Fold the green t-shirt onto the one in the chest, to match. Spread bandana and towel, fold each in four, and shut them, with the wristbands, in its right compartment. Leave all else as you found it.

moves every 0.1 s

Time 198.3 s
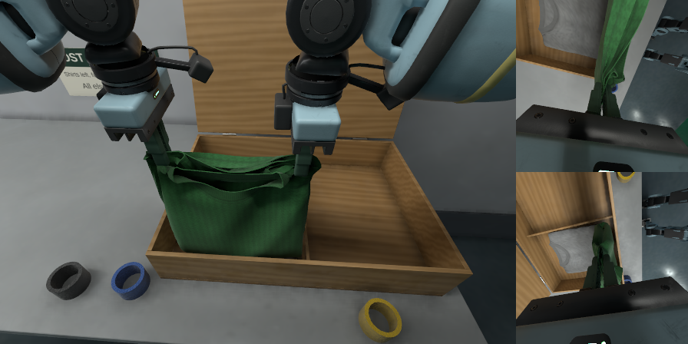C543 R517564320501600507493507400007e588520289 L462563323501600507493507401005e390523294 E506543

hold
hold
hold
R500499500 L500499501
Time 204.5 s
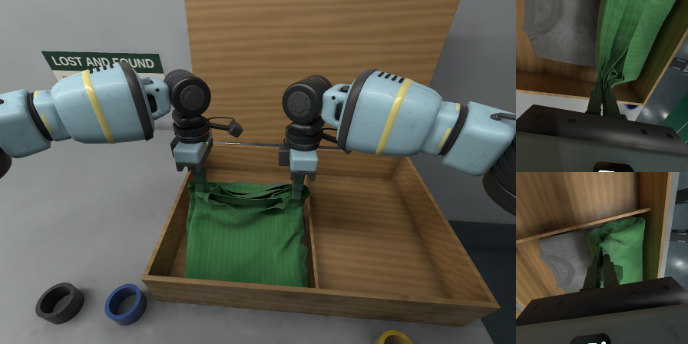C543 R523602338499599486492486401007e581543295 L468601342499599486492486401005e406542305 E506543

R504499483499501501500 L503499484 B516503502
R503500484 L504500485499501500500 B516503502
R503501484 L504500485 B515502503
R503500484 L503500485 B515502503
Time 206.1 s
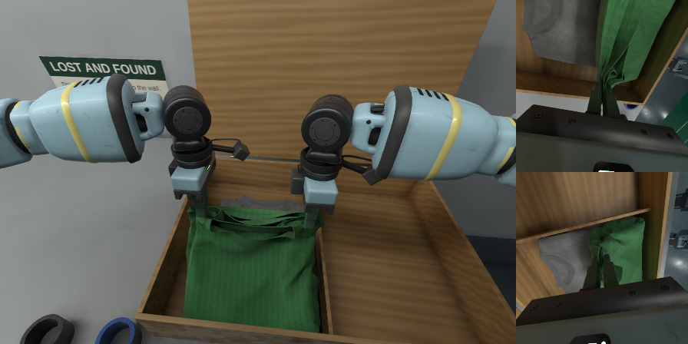C543 R526602320498599486490486402007e594542291 L472601326499599486490486401005e401542303 E506543

hold
hold
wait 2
E499505
E494520
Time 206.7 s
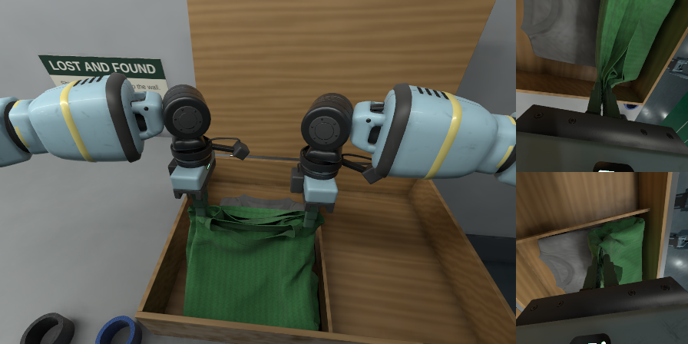C544 R526602320498599486490486401007e594542291 L471601326499599486490486401005e401542303 E505544

E489535
E488536
hold
hold
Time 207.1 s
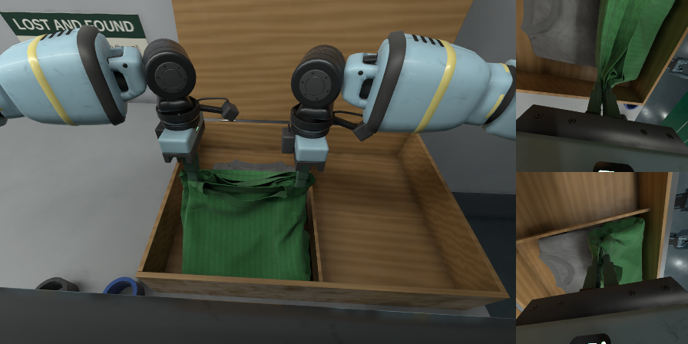C551 R522599323499599486495486401007e591539297 L467598326499599486495486401005e397539300 E503551

hold
hold
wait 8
R501507508499500500500 L501507508499500500500
R501514516498500500500 L501514516498500500500
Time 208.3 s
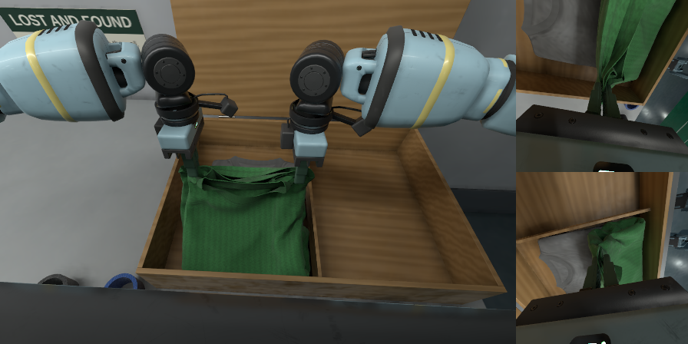C552 R522600325499599486495486401007e591540298 L467599328499599486495486401005e398540301 E503552

R501518519498500500500 L501518519
R501517519498500500500 L501517519498500500500
R501516518498500500500 L501517518498500500500
R501516518498500500500 L501517518498500500500
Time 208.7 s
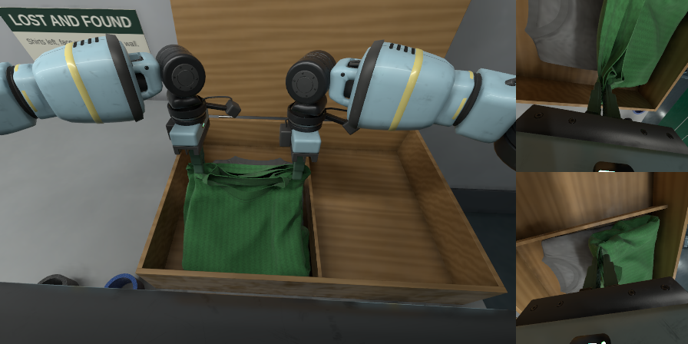C552 R523607332499598483495483402007e586545299 L468605335499598483495483402005e403544303 E503552

R501517519 L501517519
R501517519498500500500 L502517519498500501500
R501517519 L502517519
R501517518499500500500 L501517518498500500500
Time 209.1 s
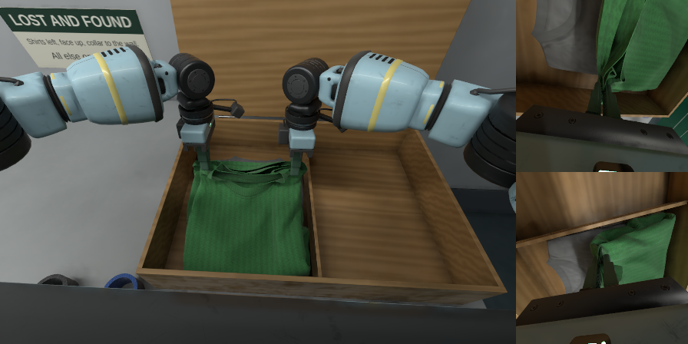C552 R523614340499598480495480402007e580550300 L469613343499598480495480402005e411549306 E503552

R501515516499500500500 L501515516
R500514515498500500500 L501514514499500500500
R500514514 L501514513499500500500
R500514513499500500500 L500514513499500500500
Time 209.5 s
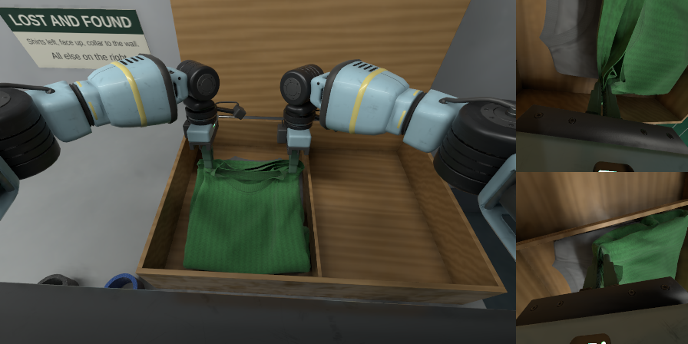C552 R524622348499597478495477403007e572554301 L469620351499597478495478403005e418553307 E503552

R501514514499500500500 L501514514499500500500
R500514514499500500500 L501514514498500500500
R500515514498500500500 L501515513
R500514514 L501514513499500500500
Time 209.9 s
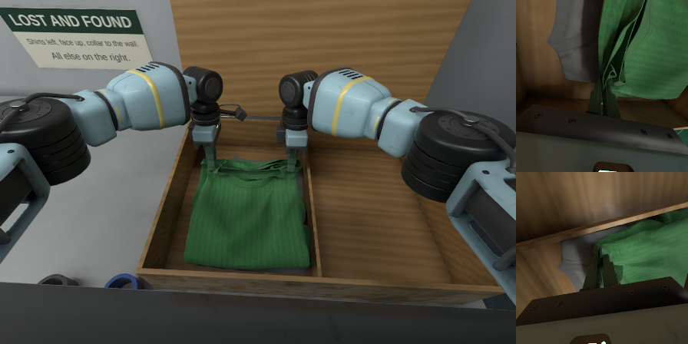C552 R524628354499597475495475403007e561558301 L470627356499597475495475403005e427557308 E503552

R500513513499500500500 L500512513
R500510510 L500512511499500501500
R500505505500500500500e462504492 L500509509
Re481501495
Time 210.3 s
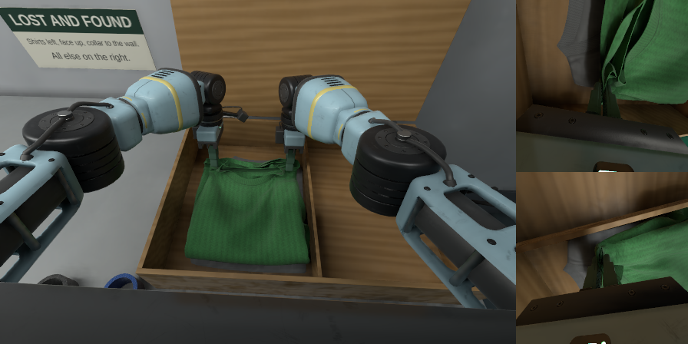C552 R524632357498597474495474404007e543561298 L470632361499597474495474404005e438561308 E503552

hold
R501500500
hold
hold
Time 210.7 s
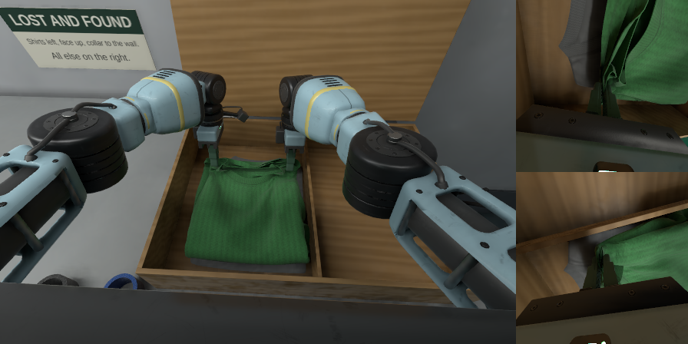C552 R525632357499597474495474403007e541561298 L470632362498597474495474403005e438561308 E503552

hold
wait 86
R501504504503500500500e522499505 L501503501502500500500
R502507504506500500500e544498508 L502506501505500499500
R504508502507500500500e544498506 L502507501507500499500
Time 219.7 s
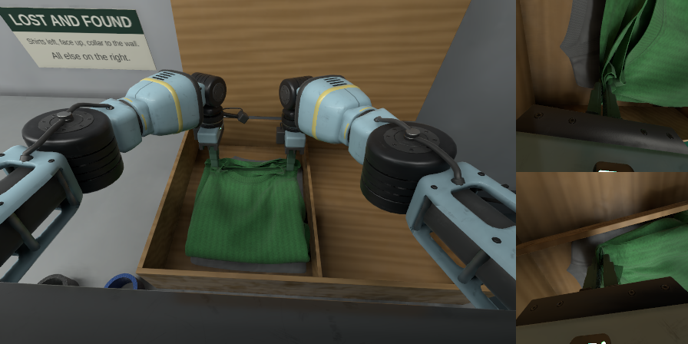C552 R525634359499598479495479402007e551561300 L470633362499598478495478403005e435561308 E503552

R503508503507500500500 L502506501507500499500
R502507502505500500500 L502505501505500500500
hold
R501503501501500500500
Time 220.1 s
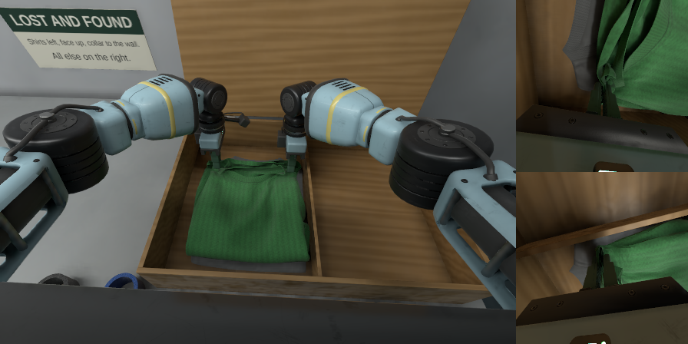C552 R526636360499599486495486401007e559561301 L471635363499599486495485401005e431561308 E503552

hold
hold
hold
hold
R501504501500500499510 L499501501501500500512e497496501
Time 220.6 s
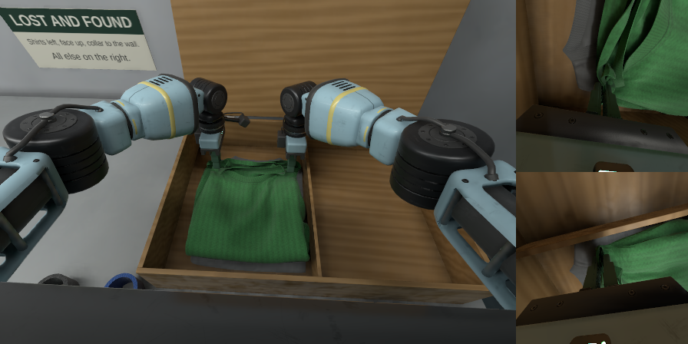C552 R526636359499599486494486401007e559561301 L471635362499599486495486401005e431561308 E503552

R501505502501500499500 L499501502502501500500
R500504506504500499500 L499501506504500499500
R500500510508500500500 L501500510507500499500
R500500511509500500500 L501499512509500500500
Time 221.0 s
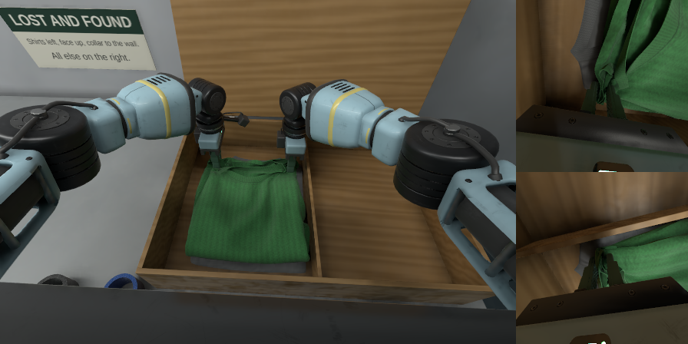C552 R526637362500600494494494400018e561561301 L471635365500600493494493400017e429559308 E503552

R501501513509500500500 L500500512510500500500
R501500513510500499500 L500500513510500499500
R501500513510500499500 L500500512509500499500
R501500513509500500500 L501500512508500500500
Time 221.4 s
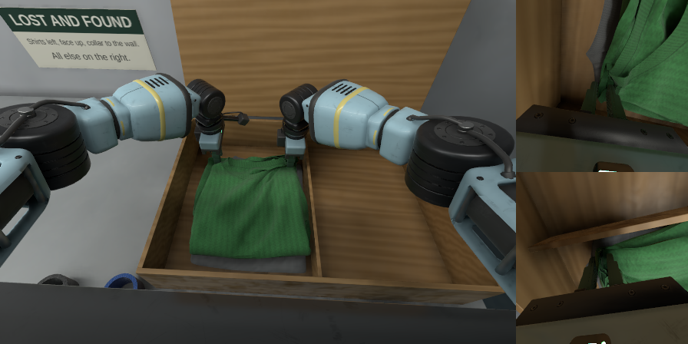C552 R526637368501600508495508400018e564560301 L471635371501600508494508400017e425559308 E503552

R500500513508500500500 L501500512508500500500
R500500513508500500500 L502500512508500499500
R500501513508500500500 L500500513507500499500
R501501513508500500500 L500500512507500500500
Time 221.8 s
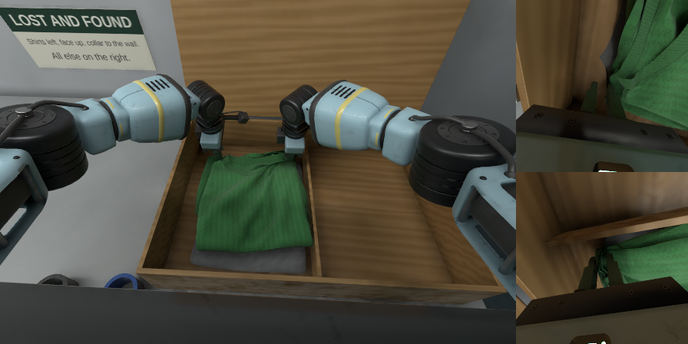C552 R526636373501598519495519402018e566560301 L472635376502598519495519402017e424559308 E503552

R501499511507500500500 L501498511507500500500
R501492506506500500500 L501491506506500500500
R501484501505500499500e512485502 L500484500504500500500e489486500
R500480497503501499500 L499480498503500500500
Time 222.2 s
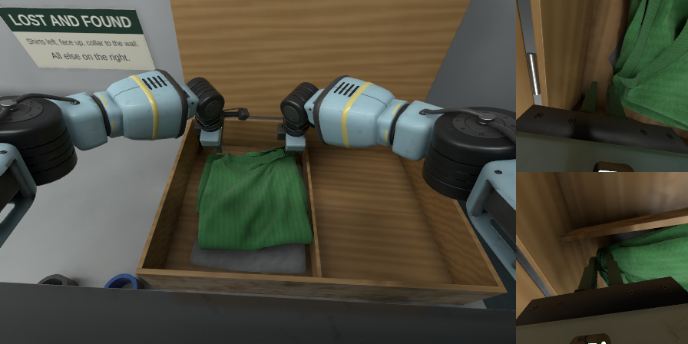C552 R527631375502596527495527404017e569556301 L472630378502596527495527404017e422556308 E503552

R500479497503501500500 L499479497503500500500
R500480497503500500500 L500480497503500500500
R501478495 L499478496503500500500
R504473486 L495473487500500500500
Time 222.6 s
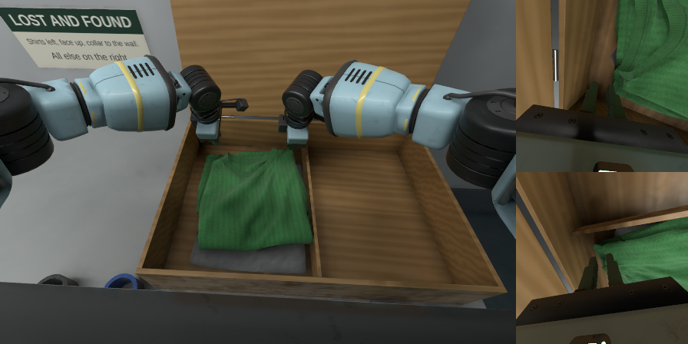C552 R527622373502595530495530405017e574550301 L471620376502595531494531405017e416550307 E503552

R509469476498500500500e528475496 L489469477497500500500
R511467471497500500500 L487466472497500500500e472477492
R510469471496500500500 L488469473497500500500e475478491
R506480483 L493481484497500500500
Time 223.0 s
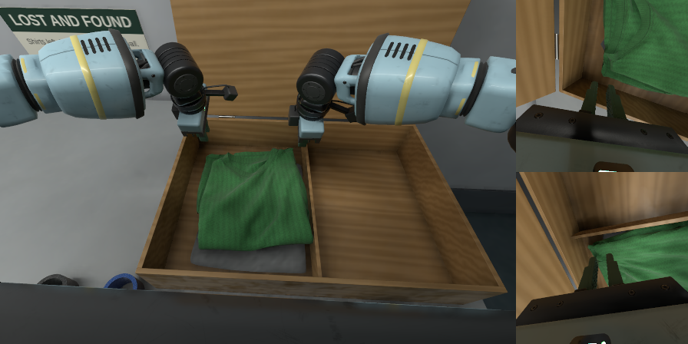C552 R531608361502596527494527404017e587540299 L466606365502596528494528404017e405541304 E503552

L498494495
R500502500 L500501500
hold
hold
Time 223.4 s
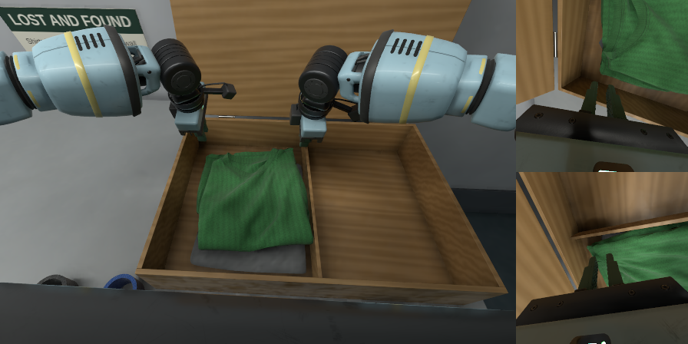C552 R531608361502596526494526404017e588538298 L466606364502597526494526404017e404540303 E503552

B499500500
B490500500
B475500500
B461500500
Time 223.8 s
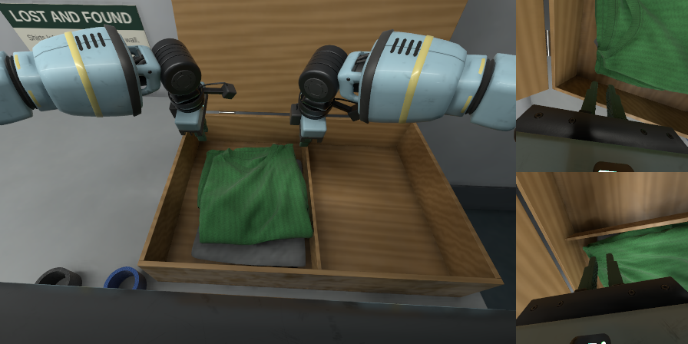C552 R531608360502597526494526403017e587538296 L466607363502597525494525403017e404540301 E503552

B452500501
B451500501
B460500500
B475500500
